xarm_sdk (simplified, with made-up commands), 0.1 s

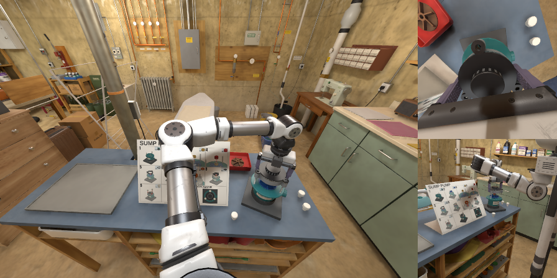R 656 -267 173, 0 -1 -100, -43 -90 1, 106. Base. Camera 258 -1 629, 82 -1 -57, -1 -100 0
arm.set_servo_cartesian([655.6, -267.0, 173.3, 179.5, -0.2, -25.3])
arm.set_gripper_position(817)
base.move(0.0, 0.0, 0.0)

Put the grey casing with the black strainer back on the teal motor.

arm.set_servo_cartesian([655.6, -267.0, 169.3, 179.5, -0.2, -25.3])
arm.set_gripper_position(747)
base.move(0.1, 0.0, 0.0)
